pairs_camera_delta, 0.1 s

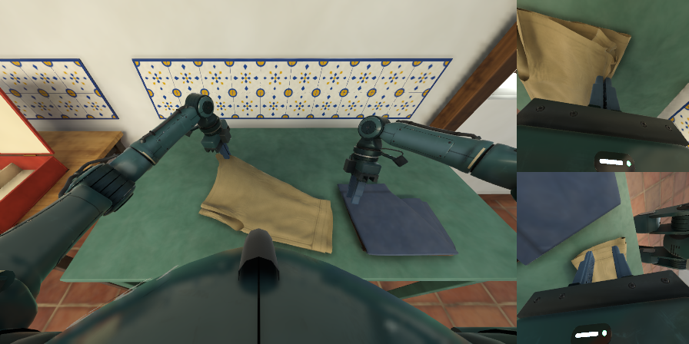R 291 76 543, -10 94 32, -16 31 -94, 33. L -118 -64 657, 22 59 78, 25 -81 53, 2. Base. Head 0 48. Camera 1381, 0 -67 -74

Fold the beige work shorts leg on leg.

L: position x=+1 y=-1 z=-23 rotation rx=-0.2 ry=+0.1 rz=+0.0 grip=-2 | base forward=+0 left=+0 turn_left=+0.0
